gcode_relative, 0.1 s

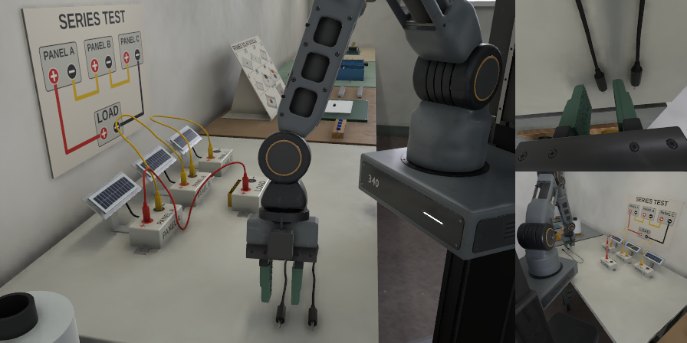R 463 156 40, 14 26 -96, -88 47 0, 30. Base. Camera 677 650 427, -32 -88 -36, -94 35 -1

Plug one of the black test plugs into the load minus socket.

G91 G1 X-0.2 Y0.1 Z-1.1
